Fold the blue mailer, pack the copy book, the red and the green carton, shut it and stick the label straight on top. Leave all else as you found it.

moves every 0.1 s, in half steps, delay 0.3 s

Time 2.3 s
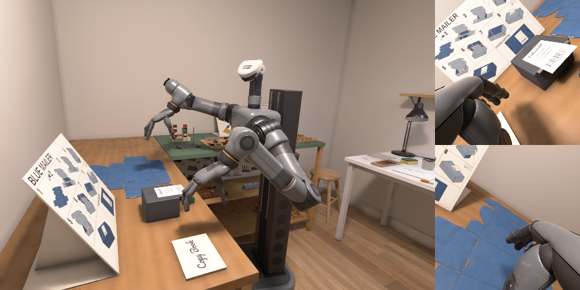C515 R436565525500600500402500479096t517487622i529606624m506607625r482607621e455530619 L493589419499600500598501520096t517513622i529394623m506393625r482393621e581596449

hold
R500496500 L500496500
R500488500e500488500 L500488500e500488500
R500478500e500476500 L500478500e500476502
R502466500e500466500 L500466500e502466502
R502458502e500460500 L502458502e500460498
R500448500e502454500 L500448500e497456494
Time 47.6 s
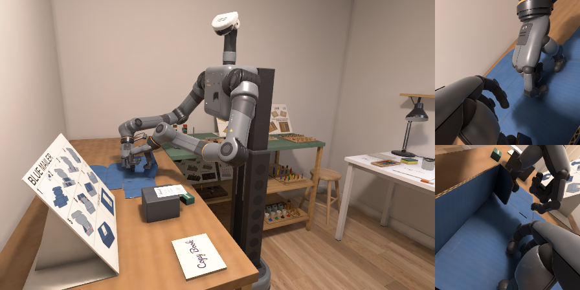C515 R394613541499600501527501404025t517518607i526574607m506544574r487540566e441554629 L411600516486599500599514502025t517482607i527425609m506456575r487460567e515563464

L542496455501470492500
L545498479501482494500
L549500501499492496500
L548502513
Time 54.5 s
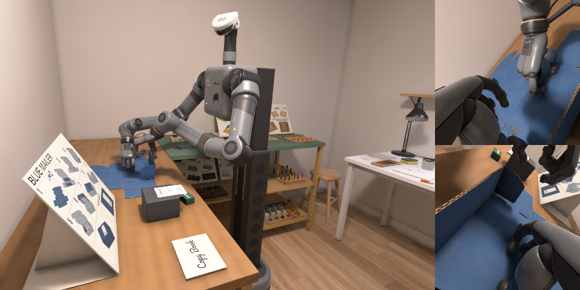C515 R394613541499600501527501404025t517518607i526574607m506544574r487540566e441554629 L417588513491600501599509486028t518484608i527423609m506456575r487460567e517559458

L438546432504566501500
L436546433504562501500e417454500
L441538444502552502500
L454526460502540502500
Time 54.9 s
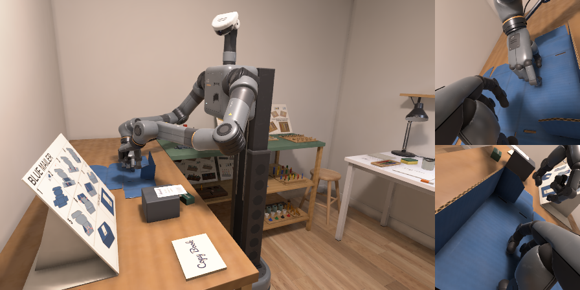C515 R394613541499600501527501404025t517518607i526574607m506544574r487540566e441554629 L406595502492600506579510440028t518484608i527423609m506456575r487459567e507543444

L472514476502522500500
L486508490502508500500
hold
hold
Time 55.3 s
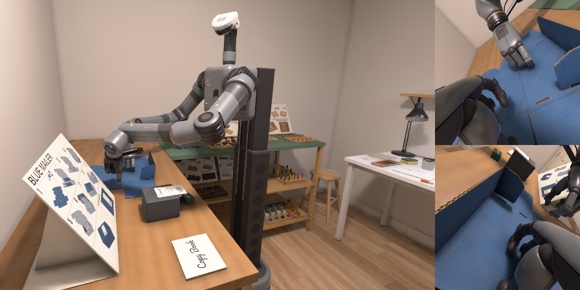C515 R394613541499600501527501404025t517518607i526574607m506544574r487540566e441554629 L395603490494599510551512415028t518484608i527423609m506456575r487459567e492537447

hold
hold
hold
hold
hold
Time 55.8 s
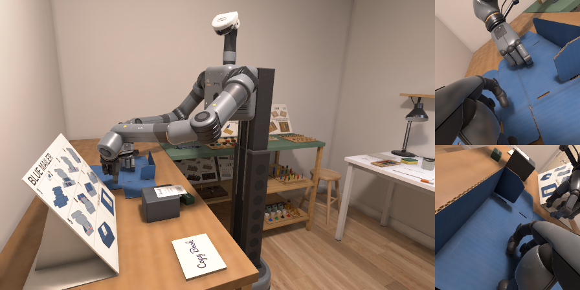C515 R394613541499600501527501404025t517518607i526574607m506544574r487540566e441554629 L394603489494599511548512413028t518484608i527423609m506456575r487459567e490537448

L496516499498500498500
L496526499
L494530499498500498500
L494528499498500498500
L494528499497500496500
L496528499497500496500
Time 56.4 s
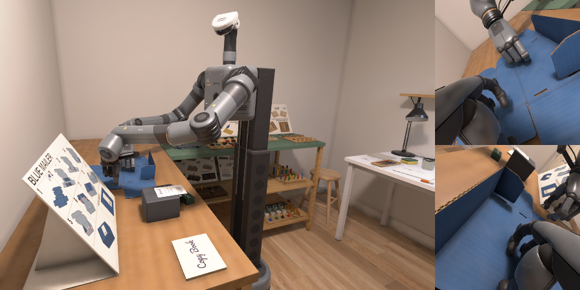C515 R394613541499600501527501404025t517518607i526574607m506544574r487540566e441554629 L394606489494599510548511413028t518484608i527423609m506456575r487459567e489538449

L496518501
L496510499
hold
hold
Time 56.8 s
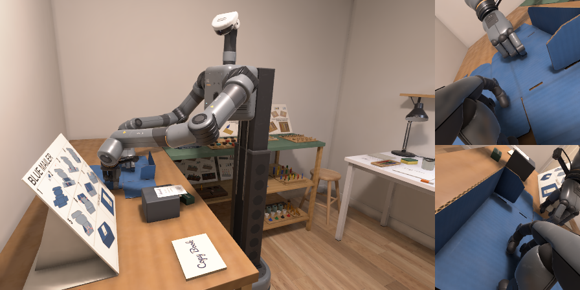C515 R394613541499600501527501404025t517518607i526574607m506544574r487540566e441554629 L394611490496600508548509413028t518484608i527423609m506456575r487459567e488539451

hold
hold
L495506497
L495508497
L494508499
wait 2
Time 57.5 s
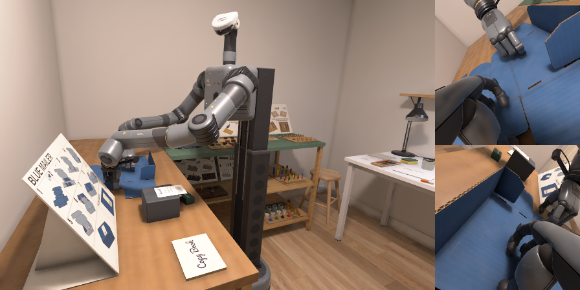C515 R394613541499600501527501404025t517518607i526574607m506544574r487540566e441554629 L394612489496600508548509413028t518484608i527423609m506456575r487460567e488540451

hold
L496506499
hold
L496508499
L495508497
hold
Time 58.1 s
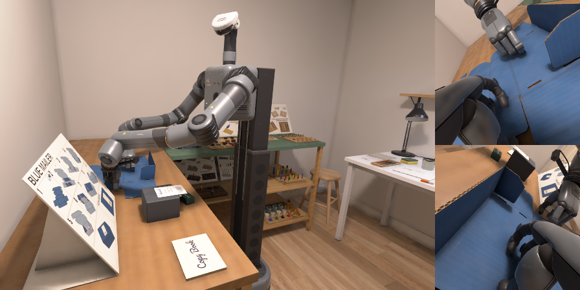C515 R394613541499600501527501404025t517518607i526574607m506544574r487540566e441554629 L394612490496600508548509413028t518484608i527423609m506456575r487459567e488540452

L494506499
hold
hold
hold
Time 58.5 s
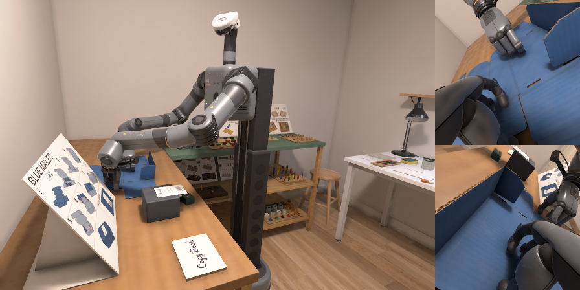C515 R394613541499600501527501404025t517518607i526574607m506544574r487540566e441554629 L394613490496600508548509413028t518484608i527423609m506456575r487460567e488540452

hold
L495506497
Lt499500500
L496508499
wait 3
L492508503
L489506510
L488506514
hold
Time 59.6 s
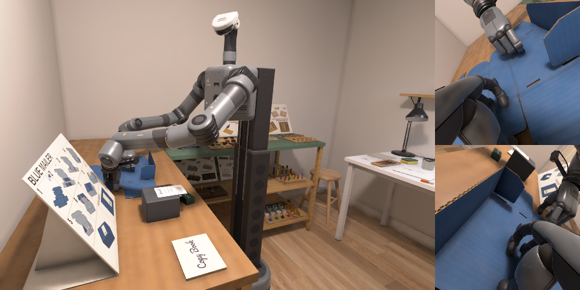C515 R394613541499600501527501404025t517518607i526574607m506544574r487540566e441554629 L394613490496600507548508413028t517484608i527423609m506456575r487459567e488540452

hold
L493508505t500499500
hold
hold
L491508505
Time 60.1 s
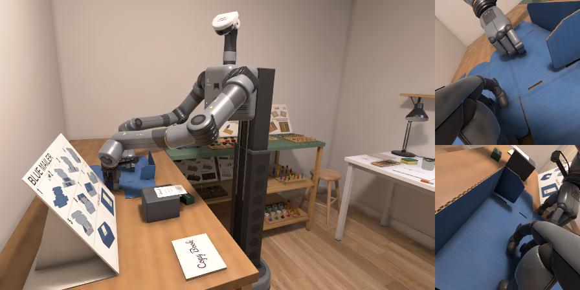C515 R394613541499600501527501404025t517518607i526574607m506544574r487540566e441554629 L393613491496600507548508413029t517486608i527423609m506456575r487460567e487540453

Lt501498500
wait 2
L493500507502502502500
L493490509504502501500t500497500
L491482509507500503500
L490476512507500503500t500496498
L488474516508500503500
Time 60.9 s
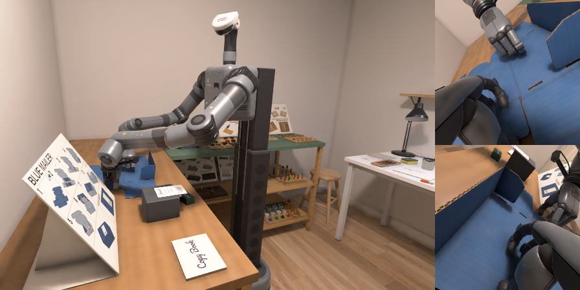C515 R394613541499600501527501404025t517518607i526574607m506544574r487540566e441554629 L393612491496600507548509413030t517486609i527423609m506456575r487459567e487540453

L487474520508500503500t500495498
L485476524508500503500
L484478531507500503500t500495498
L479484537t500494498
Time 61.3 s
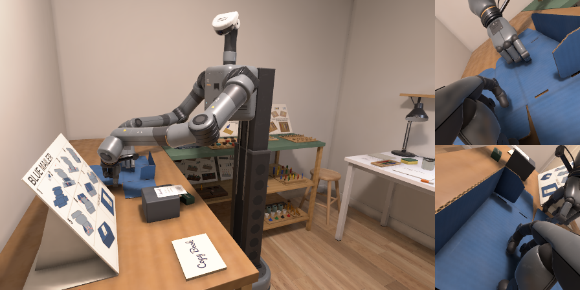C515 R394613541499600501527501404025t517518607i526573607m506544574r487540566e441554629 L393607492493599512548513413030t517486609i527423609m506456575r487460567e488540451

L476490546504498499500t500494498
L472504555504492499500
L470520557502486500500
R502538502 L471534551500482500500t498501501
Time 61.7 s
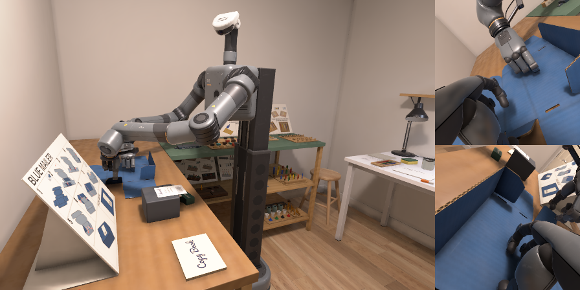C515 R394613541499600501527501404025t517517607i526573607m506544574r487540566e441554629 L391600496491599514548516414028t518484607i527423609m506456575r487459567e488539450

R502540500 L473542538502480500500
L473534536504480501500t498505502
R504538501 L478532529500482502500t499504502
R504536501 L483538521500488500500t499504501
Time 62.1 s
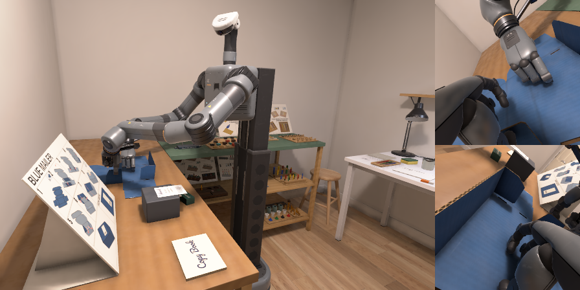C515 R394613541499600500527501404025t517518606i527574607m506544574r487540566e442554629 L386602508491599513557516419023t518480606i527423609m506456575r487459567e485540454

R504536499 L488538512500492500500t500503501
L491528505
hold
R504536499 Lt501501500
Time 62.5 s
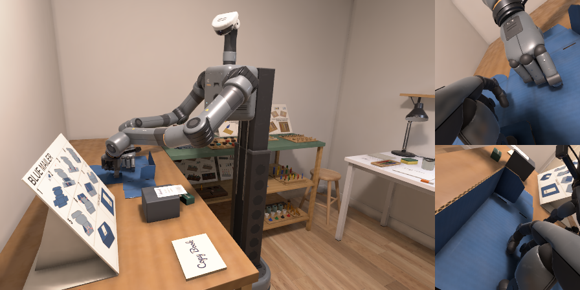C515 R394613541499600501527501404025t517518607i527574607m506544574r487540566e442554629 L383608513489599513565517426028t516484608i527423609m506456575r487459567e483544459

hold
Lt501500500
R504536501 L494506499
hold
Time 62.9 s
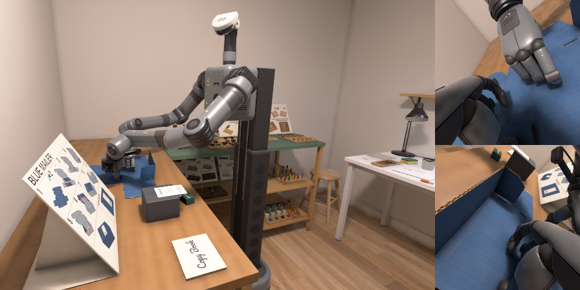C515 R394613541499600501527501404025t517518607i527574607m506544574r487540566e441554629 L382609514488599512566517427029t517485608i527423609m506456575r487459567e483545461

hold
L496506499
Lt500499500
hold
hold
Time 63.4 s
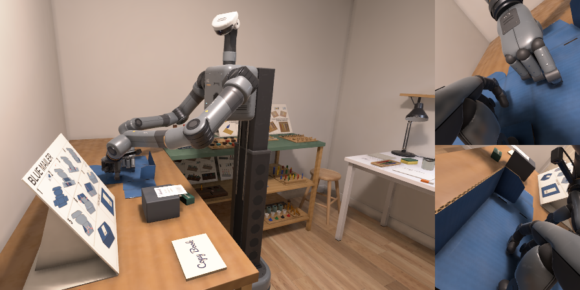C515 R394613541499600501528501404025t517518607i527574607m506544574r487540566e441554629 L382610514488599512566517427029t517485608i527423609m506456575r487460567e483545461

hold
L494506499
hold
hold
L496486499
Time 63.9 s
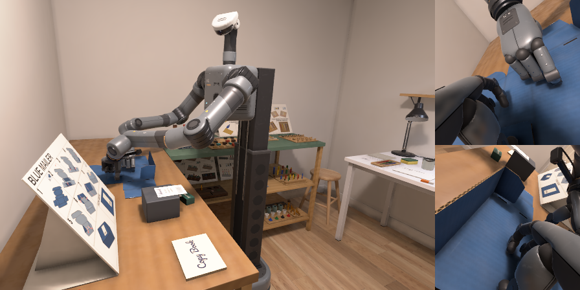C515 R394613541499600501528501404025t517518607i527574607m506544574r487540566e441554629 L382610514488599512566517427028t517484608i527423609m506456575r487459567e483545461

L497466494502500500500
L507454479502508500500
L521452465500516498500
L539444448497520496500
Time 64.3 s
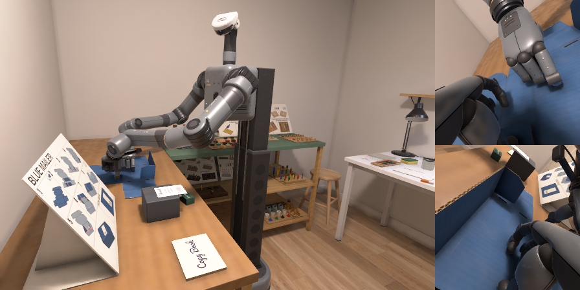C515 R394613541499600501528501404025t517518607i527574607m506544574r487540566e441554629 L383607514488599513566517427028t517484608i527423609m506456575r487460567e483545460

L546442445495522495500
L533464461497516496500
hold
hold
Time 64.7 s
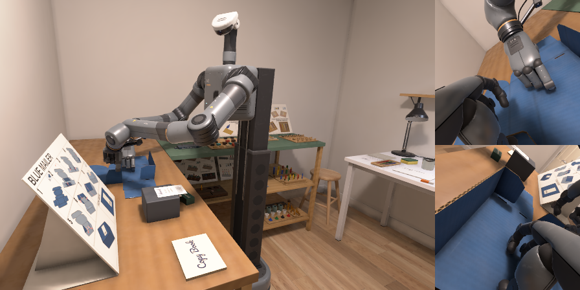C515 R394613541499600501527501404025t517518607i527574607m506544574r487540566e441554629 L389595506490599512558516420028t517484608i527423609m506456575r487460567e488540452

hold
L493504497500500498500
hold
L515502480500502498500
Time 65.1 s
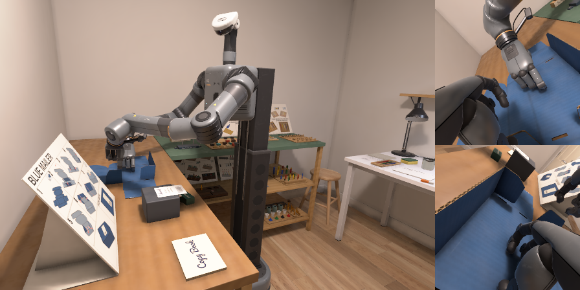C515 R394613541499600501527501404025t517518607i527574607m506544574r487540566e441554629 L393592503492599512554515417028t517484608i527423609m506456575r487459567e491537448

L553498450502506498500
L578508426502508500500
L583526417502508500500e583484458
L581544419502510498500
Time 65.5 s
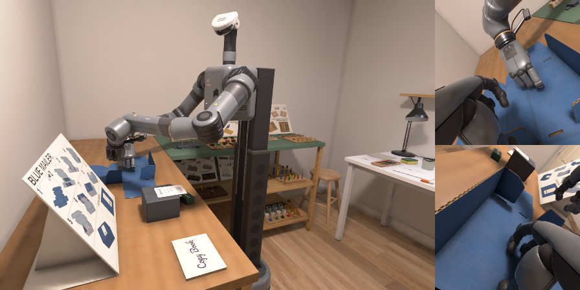C515 R394613541499600501527501404025t517518607i527574607m506544574r487540566e441554629 L396592500493599512553514416028t517484608i527423609m506456575r487459567e492537447

L579554422502510498500
L569552435502508498500
L553542450
L534528469500502498500
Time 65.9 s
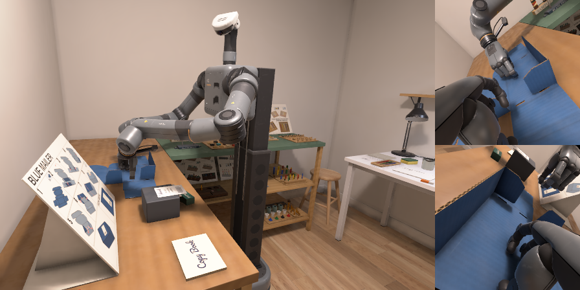C515 R394613541499600501527501404025t517518607i527574607m506544574r487540566e441554629 L415597483493599513547515413028t517484608i527423609m506456575r487459567e509534438

L512516486
hold
L494504499
hold
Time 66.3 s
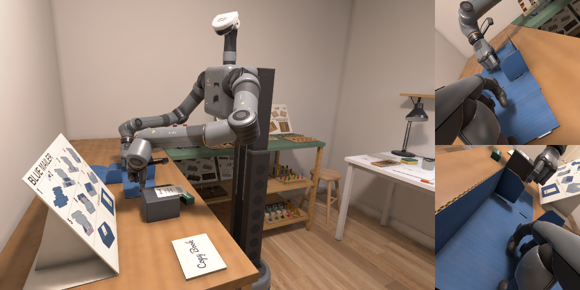C515 R394613541499600501527501404025t517518607i527574607m506544574r487540566e441554629 L426604474493599513545515412028t517484608i527423609m506456575r487459567e520533436

hold
L494514499498502498500
L492526499
L492530501495500497500
L492528501495500497500
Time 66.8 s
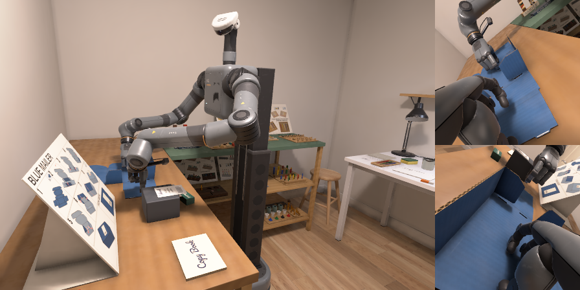C515 R394613541499600501527501404025t517518607i527574607m506544574r487540566e441554629 L426604474494599513545515412028t517484608i527423609m506456575r487459567e520533436

L492528499495500497500
L492528499496500499500
L494518499
L496508499498500498500
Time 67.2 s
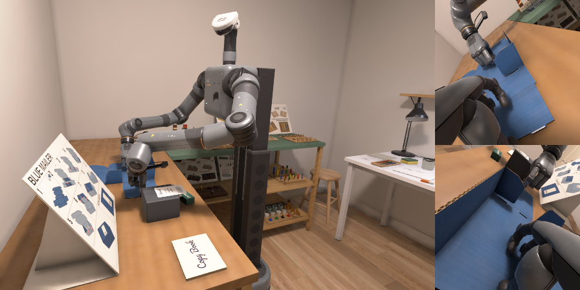C515 R394613541499600501527501404025t517518607i527574607m506544574r487540566e441554629 L425609475495599511545511411028t517484608i527423609m506456575r487459567e518535437

hold
hold
L493504497
hold
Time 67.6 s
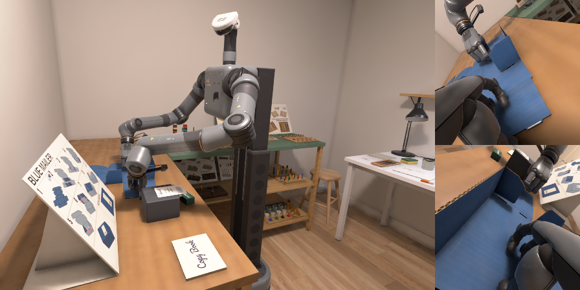C515 R394613541499600501527501404025t517518607i527574607m506544574r487540566e441554629 L425613475496600508545509411028t517484608i527423609m506456575r487459567e517537438

hold
L496506499
L496508499
L496508499
hold
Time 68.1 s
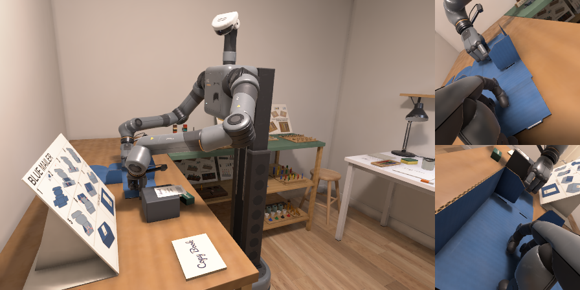C515 R394613541499600501527501404025t517518607i527574607m506544574r487540566e441554629 L425613475496600508545509411028t517484608i527423609m506456575r487459567e516537438

hold
L492508503
L491506507
L490506514
L490506512502498500500
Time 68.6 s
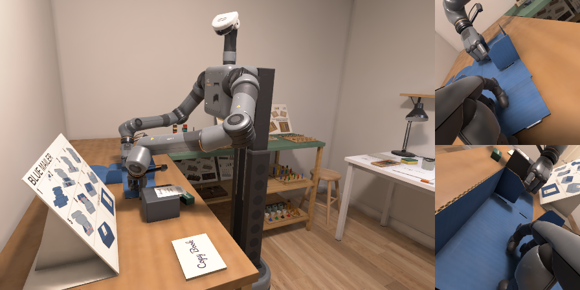C515 R394613541499600501527501404025t517518607i527574607m506544574r487540566e441554629 L425613475496600508545508411028t517484608i527423609m506456575r487459567e516537438

L491506507
hold
L493508507
hold
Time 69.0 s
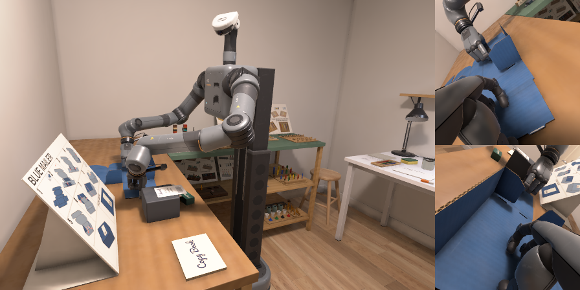C515 R394613541499600501528501404025t517518607i527574607m506544574r487540566e441554629 L424613476496600508545508411029t517485608i527423609m506456575r487459567e516537438

L493508507
Lt500498500
hold
L493508507
Lt500497500
hold
Lt500497499
L493504507t500496499
L491496509
L492486511504502501500
L490478512507502503500
L488474516507500503500t500495498
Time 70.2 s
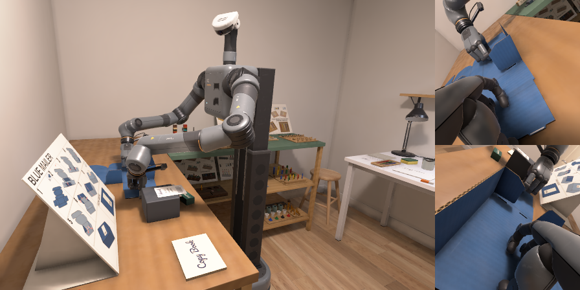C515 R394613541499600501527501404025t517517607i527574607m506544574r487540566e441554629 L424613477496600507546508411030t517486608i527423609m506456575r487459567e516537438

L488474518508500503500
L487474522508500503500t499494497
L485474524508500503500
L484476529t500493497
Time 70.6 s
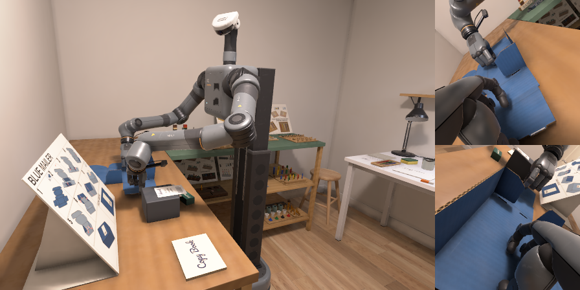C515 R394613541499600501528501404025t517517607i526574607m506544574r487540566e441554629 L424608477494599510545512412030t517487609i527423609m506456575r487459567e517536438

L481480535506502501500
L479486537t500494498
L479492539
L481498537
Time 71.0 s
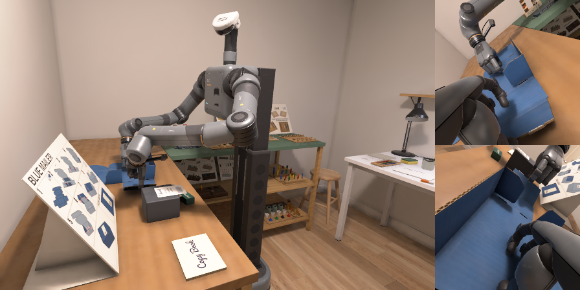C515 R394613541499600501527501404025t517517607i526573607m506544574r487540566e441554629 L423601480493599514545516412029t517485608i527423609m506456575r487459567e518534437

L481502535t498499500
L484506527t498501501
L490510514t498502502
Lt498503502
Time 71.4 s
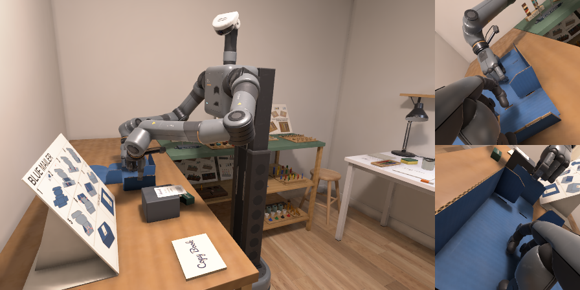C515 R394613541499600501527501404025t517518607i527574607m506544574r487540566e441554629 L420596486492599515545517412023t518479605i527423609m506456575r487459567e516534437

Lt498504502
R504536499 L495514497t498505502
Lt498505502
Lt498505502
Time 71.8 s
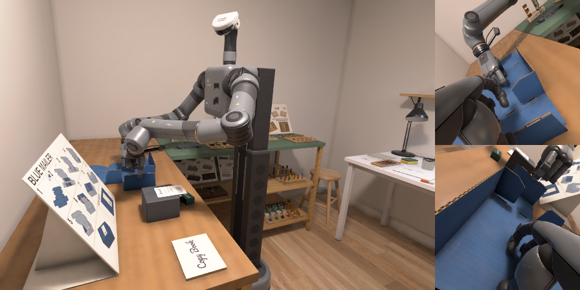C515 R394613541499600501527501404025t517518607i527574607m506544574r487540566e442554629 L419595489492599515544517412024t518480606i527423609m506456575r487459567e514535437

hold
hold
L497508492502500500500t499502501
R504536501 L501492480
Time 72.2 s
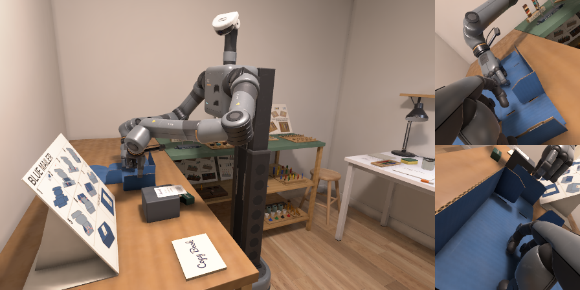C515 R394613541499600501527501404025t517518607i527574607m506544574r487540566e441554629 L420595489492599515545517412028t517484607i527423609m506456575r487459567e514534437

L505494465
L511510450t501499500
L515530449t501498499
L510538458500500498500
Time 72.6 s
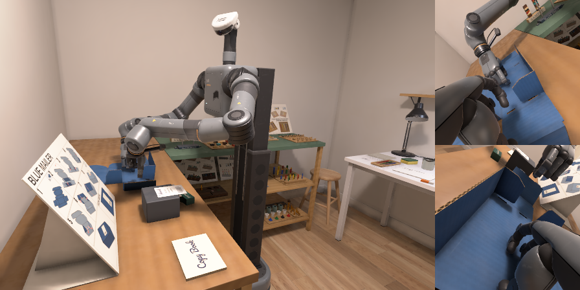C515 R394613541499600501527501404025t517518607i527574607m506544574r487540566e441554629 L420593486492599515545517412031t516487609i527423609m506456575r487459567e516534436

L504540473498500498500e502502502
L497542490495500497500
L494540501493500497500
L493540505493500497500
